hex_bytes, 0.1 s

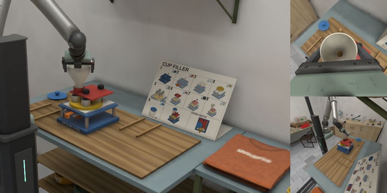R -275 526 1699, -7 76 65, 99 0 10, 110. Base. Camera 1590, 2 35 94, 100 -5 0

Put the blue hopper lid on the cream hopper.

82A80776B800800800000800800800
